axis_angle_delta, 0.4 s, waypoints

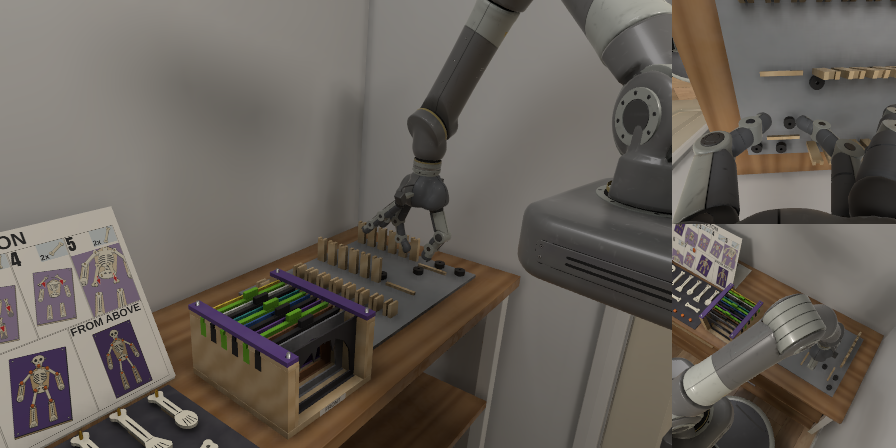R 561 -146 95, 3 0 -100, 100 9 3, 33, tips 0 -29 176, 30 125 157, 0 27 178, -30 125 157. Base. Camera -159 740 559, 70 -62 -35, -65 -76 4

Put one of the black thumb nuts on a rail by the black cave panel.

position: 0.8 0.7 1.0; rotation: -0.04 0.01 -1.00 25.9; gripper: 3.4; thumb: 0.0 0.0 0.0; index: 0.0 0.0 -0.1; middle: 0.0 0.0 0.0; ring: 0.0 0.0 0.0
base: 0.1 0.0 0.0
